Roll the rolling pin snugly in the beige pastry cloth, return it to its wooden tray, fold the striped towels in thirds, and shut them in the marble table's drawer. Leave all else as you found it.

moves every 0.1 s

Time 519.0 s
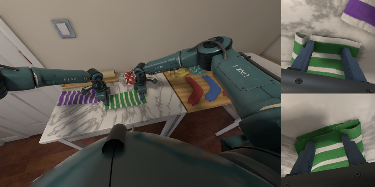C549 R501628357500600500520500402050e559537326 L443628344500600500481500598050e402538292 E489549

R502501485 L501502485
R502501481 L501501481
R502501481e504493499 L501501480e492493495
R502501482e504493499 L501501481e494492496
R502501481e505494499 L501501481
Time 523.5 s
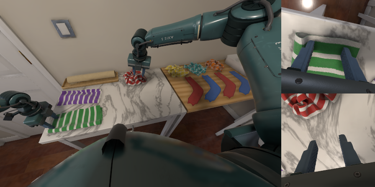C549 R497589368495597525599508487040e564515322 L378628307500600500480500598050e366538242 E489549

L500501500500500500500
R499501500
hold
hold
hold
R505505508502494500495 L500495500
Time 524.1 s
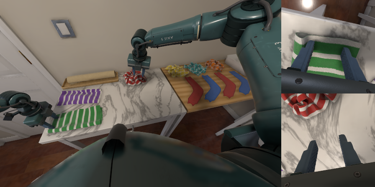C549 R497589368495597525599508487040e564515322 L378628307500600500480500598050e366538242 E489549

R511511516503488499500 L500489500
R516515520504486498500 L500485501
R515514520504486499495 L500484501
R514514520504486499500 L500484500
R514514520504486498495 L501485500
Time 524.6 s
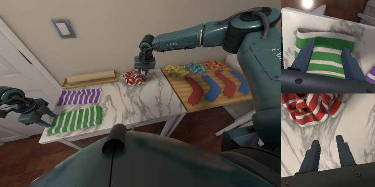C549 R504596378491595530599506511030e570521323 L377621307500600500480500598050e366536240 E489549

R513514518504485498500 L503485500
R511513517503486499495 L505486500500501500497
R508513515503489500500 L510486499501507501500
R505514512503493500495 L514486498501514501500
R503514510503494500500 L518486497501518501500
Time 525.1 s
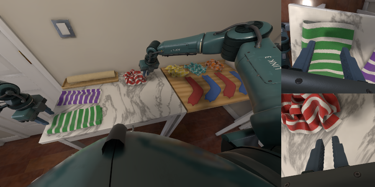C549 R510603386486593533595502532015e572528324 L381614307499600501490499600047e365535237 E489549

R501513509502494500495 L521487498502518501495
R501513509502495500500 L523487497502518502500
R501514508502495500497 L522487497502518502497e501494501
R501513508502494501500 L522487497502517501500
R501513509503494501500 L522487497501517501500
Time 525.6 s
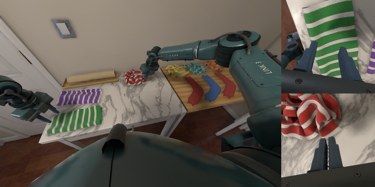C549 R510610391483592534591501542004e572533324 L393606306498600505523496597039e365533236 E489549

R501513509503494500500 L522487497501518501500
R500513508502495500497 L523487498501518501495
R500513508502495501500 L523487497502518501500
R500513508502495501500 L521488497502516501500
R501508505502496500500 L513492498501510500500
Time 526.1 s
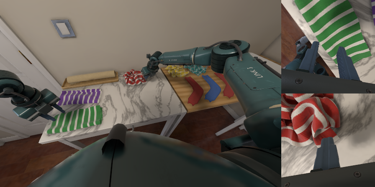C549 R511617395479591536586500551000e570539325 L405599304497600509553494585034e366531238 E489549

R500502502
R500500500500500500500
hold
hold
R499505501
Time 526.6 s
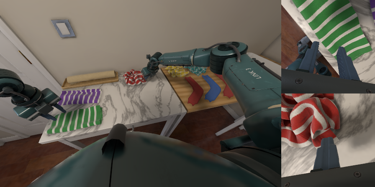C549 R511618396478591536585500552000e570540325 L406599304498600509555494583034e366531238 E489549

R497510501
R497513502e492505501
R498512502
R497512502
R497512502
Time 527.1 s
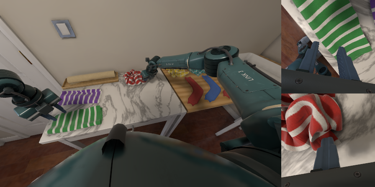C549 R510624396478591536585500552000e567544325 L406599304498600509555494583034e366531238 E489549

R498509502
R499506501
R500505501
R500505501
hold
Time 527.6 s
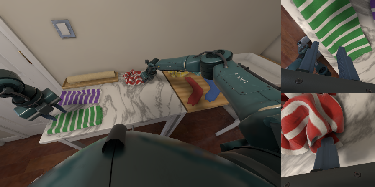C549 R509628397478590536585500552000e565546325 L406599304498600509555494583034e366531238 E489549

R500502500
hold
hold
R504502492498503499500
R509503483497506498500
R512503479496508498500
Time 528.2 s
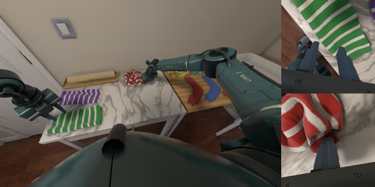C549 R511628393481591536588500548000e567544325 L406599304498600509555494583034e366531238 E489549

R511503478496508498500
R511503478496508498500
R510503477495509498500
R511503476495512498500
R510503475494515498500
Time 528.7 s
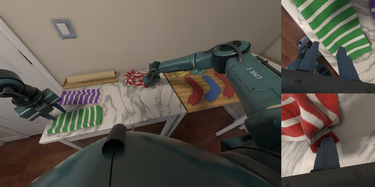C549 R516628382489594532595500531000e572539324 L406599304498600509555494583034e366531238 E489549

R509503474494516499500
R508503474494517499500
R508503473494517499500
R508503473494517499500e503494499
R508503473494517499500e503494499
